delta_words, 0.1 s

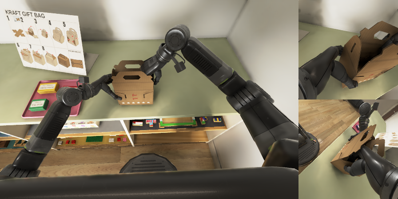R 15 458 366, 12 99 5, -98 12 -16, 4, tips 15 36 124, 16 55 125, 4 54 123, -12 53 122, -30 54 109. L -137 508 379, 82 57 4, 4 1 -100, 96, tips 14 13 121, 21 -115 117, 3 -112 119, -12 -114 117, -28 -112 97. Base. Head -2 57. Camera 1389, 0 85 52, 100 0 0

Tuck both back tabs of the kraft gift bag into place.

R down 2 near 1 tipaway 0 open 24t500489499i503514501m500514502r499522499l502516500 L right 2 down 1 near 1 tipaway 0 close 1t502490503i500513505m500505502r500500499l500501501 B500500500
